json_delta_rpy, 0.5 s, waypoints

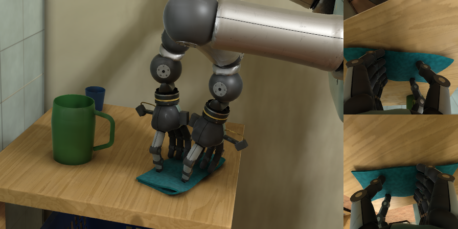R 475 -19 25, -13 5 -99, -38 -93 0, 69, tips 0 -44 145, 23 43 147, 0 43 147, -23 43 147. L 404 10 25, 20 -7 -98, 36 93 0, 69, tips 0 44 145, 23 -43 146, 0 -43 147, -23 -43 147. Camera 311 1175 615, 13 -92 -36, -98 -17 9

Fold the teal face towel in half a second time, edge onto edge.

{"right": {"position": {"x": -0.4, "y": -0.8, "z": -2.3}, "rotation": {"roll": 0.3, "pitch": 0.1, "yaw": 0.0}, "grip": 0.28, "thumb": {"thumb_x": 0.0, "thumb_y": 18.1, "thumb_z": 0.1}, "index": {"index_x": 0.0, "index_y": -17.1, "index_z": -0.2}, "middle": {"middle_x": 0.0, "middle_y": -17.7, "middle_z": 0.0}, "ring": {"ring_x": 0.0, "ring_y": -19.1, "ring_z": 0.1}}, "left": {"position": {"x": -0.1, "y": 0.1, "z": -1.9}, "rotation": {"roll": 0.4, "pitch": -0.2, "yaw": 0.0}, "grip": 0.28, "thumb": {"thumb_x": 0.0, "thumb_y": -17.9, "thumb_z": 0.1}, "index": {"index_x": 0.0, "index_y": 16.2, "index_z": 0.6}, "middle": {"middle_x": 0.0, "middle_y": 18.2, "middle_z": 0.1}, "ring": {"ring_x": 0.0, "ring_y": 19.2, "ring_z": 0.1}}}
